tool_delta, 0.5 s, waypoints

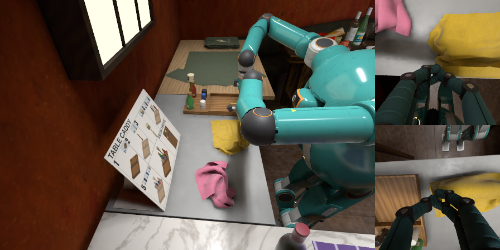R 246 591 925, 1 100 0, -12 0 -99, 0, tips 0 -7 145, 12 4 147, -12 -3 145. L 221 591 713, 1 100 0, 12 0 99, 0, tips 0 7 145, 12 -2 146, -12 -3 146. Base. Camera 711, -2 61 79, 100 4 0

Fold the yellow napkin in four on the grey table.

R463501444499488500501t500514493i500486494m500491495 L537498446501512509500t500486493i500509495m500510495
